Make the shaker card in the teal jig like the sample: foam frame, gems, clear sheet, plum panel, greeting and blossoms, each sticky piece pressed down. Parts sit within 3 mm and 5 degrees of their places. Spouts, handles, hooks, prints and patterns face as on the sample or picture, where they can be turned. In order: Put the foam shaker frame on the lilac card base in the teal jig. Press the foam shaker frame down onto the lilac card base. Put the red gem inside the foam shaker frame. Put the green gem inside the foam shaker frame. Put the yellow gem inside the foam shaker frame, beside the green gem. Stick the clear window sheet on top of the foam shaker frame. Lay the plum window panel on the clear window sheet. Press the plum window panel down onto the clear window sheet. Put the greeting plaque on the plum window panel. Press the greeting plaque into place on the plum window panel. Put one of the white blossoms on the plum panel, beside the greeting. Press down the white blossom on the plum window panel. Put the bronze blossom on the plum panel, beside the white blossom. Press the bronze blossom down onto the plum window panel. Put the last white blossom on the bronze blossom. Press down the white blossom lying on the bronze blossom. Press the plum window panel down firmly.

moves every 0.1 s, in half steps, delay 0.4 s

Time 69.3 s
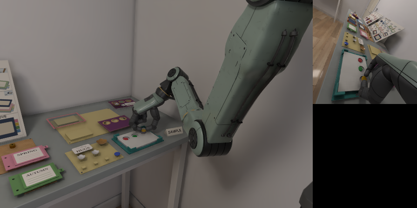C522 R495611452497600500402497482005t523538629i524571631m508554576r487551567e543573381

hold
hold
Rt500502499i500498499
Rt500500499i500500499m500500499r500500499
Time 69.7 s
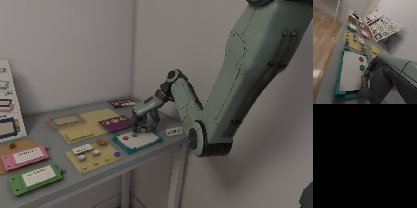C522 R495613452497600500402497482005t523538628i524571631m508554576r487551567e543573381

Rt500499500i500501500
Ri500501500
Rt500498500i500502500
hold
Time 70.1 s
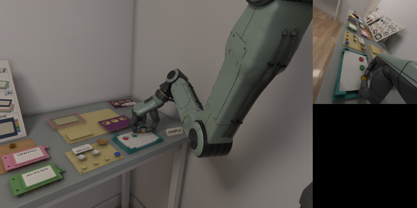C522 R495613452497600500402497482005t523538628i524571631m508554576r486551568e543573381

Rt500497501i499502500
Rt500497501
hold
Ri500501500
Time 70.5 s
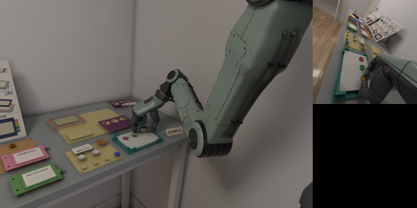C522 R495613452497600500402497482008t523536628i524573630m508554575r487551567e543573381

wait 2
R500494500t500499501
R501484498500504503500
R498472496501518508500t500501500i500501500m500499504r500499504
R496466489502532517500t500502500m500499507r500499506
R490468481504542524500t500503500m500501508r500499506
R486474473505550525500t500502500m500500507r500499507
